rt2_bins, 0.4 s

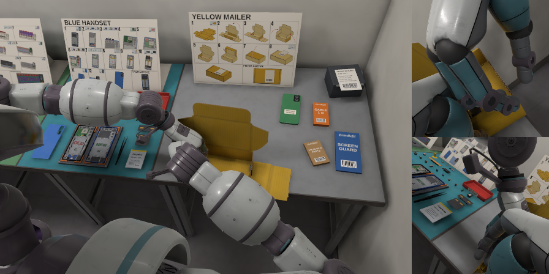R 492 -29 90, -4 10 -99, 91 42 1, 23, tips 21 36 153, 30 79 154, 6 79 154. L 581 -30 36, 0 3 -100, -5 100 3, 3, tips 21 -46 151, 30 -69 152, 6 -70 152. Base. Camera 22 -358 986, 55 25 -79, 29 -95 -10

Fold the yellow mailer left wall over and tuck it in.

0 128 128 118 128 128 128 204 128 128 128 128 128 128 128 128 128 128 128 128 128 128 128 255 128 128 128 128 128 128 128 128 128 128 128 128
